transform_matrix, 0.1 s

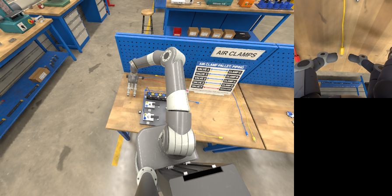R 686 170 39, -2 21 -98, -98 19 6, 27, tips 0 -26 158, 30 125 157, 0 24 160, -30 125 157. Base. Camera 7 144 895, 51 -10 -85, -19 -98 0
matrix: -0.197 -0.980 -0.018 0.686 -0.960 0.189 0.205 0.170 -0.198 0.058 -0.979 0.039; gripper: 0.027; thumb: 0.000 -0.026 0.158; index: 0.030 0.125 0.157; middle: 0.000 0.024 0.160; ring: -0.030 0.125 0.157
base: 0.000 0.000 0.000

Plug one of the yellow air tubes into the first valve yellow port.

matrix: -0.205 -0.979 -0.012 0.683 -0.959 0.199 0.204 0.163 -0.197 0.054 -0.979 0.024; gripper: 0.026; index: 0.030 0.125 0.156
